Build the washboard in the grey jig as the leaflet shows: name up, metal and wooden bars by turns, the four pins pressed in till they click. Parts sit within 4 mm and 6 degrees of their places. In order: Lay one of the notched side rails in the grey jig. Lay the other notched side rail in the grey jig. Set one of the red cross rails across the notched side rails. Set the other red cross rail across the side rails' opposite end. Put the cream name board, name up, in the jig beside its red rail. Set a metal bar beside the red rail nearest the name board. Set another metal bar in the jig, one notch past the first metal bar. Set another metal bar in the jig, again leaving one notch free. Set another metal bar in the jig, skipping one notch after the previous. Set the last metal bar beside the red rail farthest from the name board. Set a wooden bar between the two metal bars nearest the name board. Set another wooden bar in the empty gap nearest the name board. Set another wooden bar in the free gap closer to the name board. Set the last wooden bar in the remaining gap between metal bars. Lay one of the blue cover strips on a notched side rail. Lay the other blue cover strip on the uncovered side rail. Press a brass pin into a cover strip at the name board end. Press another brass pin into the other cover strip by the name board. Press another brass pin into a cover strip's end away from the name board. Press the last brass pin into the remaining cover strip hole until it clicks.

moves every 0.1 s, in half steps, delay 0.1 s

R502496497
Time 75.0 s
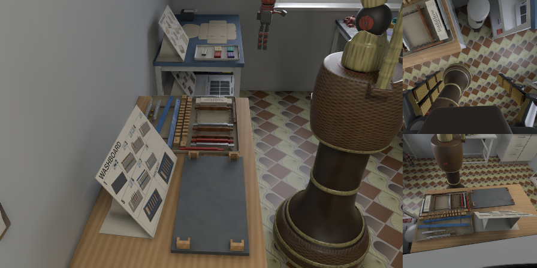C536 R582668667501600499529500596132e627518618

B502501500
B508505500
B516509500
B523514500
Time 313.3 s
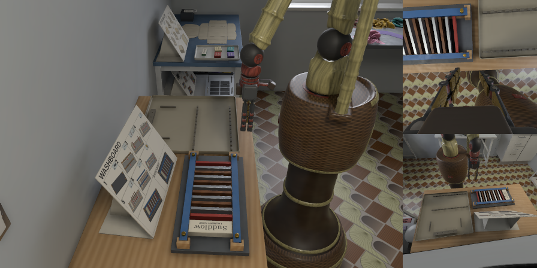C536 R545688522500600500506500600055e597534548

R528478512
hold
hold
hold
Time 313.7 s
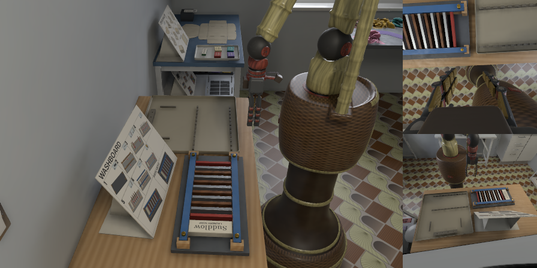C536 R549685523501600500506500600070e605530552

R505496503
hold
hold
hold
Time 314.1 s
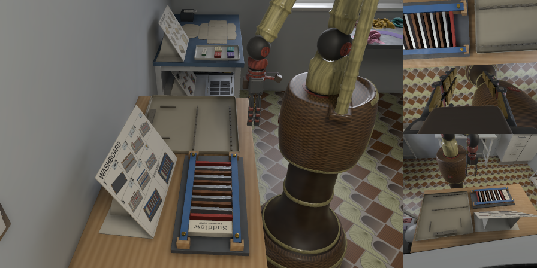C536 R550684524501600500506500600070e605530552

hold
hold
hold
hold
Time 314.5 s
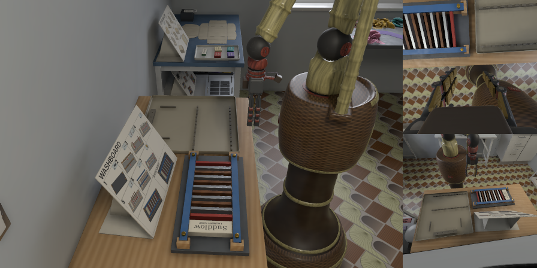C536 R549685524501600500506500600070e604530552

hold
hold
hold
hold
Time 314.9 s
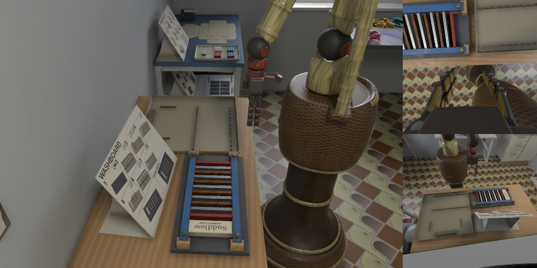C536 R550684524501600500506500600070e605530552

done
